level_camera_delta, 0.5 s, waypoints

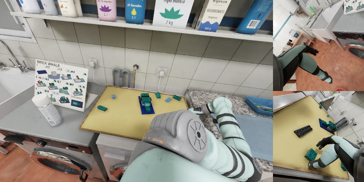R 384 532 414, 0 100 0, -88 0 48, 53, tips 12 6 104, 20 72 105, 6 72 105. L -525 337 -16, 0 100 0, 91 0 -41, 81, tips 13 10 103, 18 -89 104, 3 -90 105. Base. Head -66 36. Camera 1432, 4 61 79, 100 -7 0

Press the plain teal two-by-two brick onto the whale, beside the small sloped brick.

R500520499500500499486t500508500i500493500m500493500 L500500500500500500500 B500500500
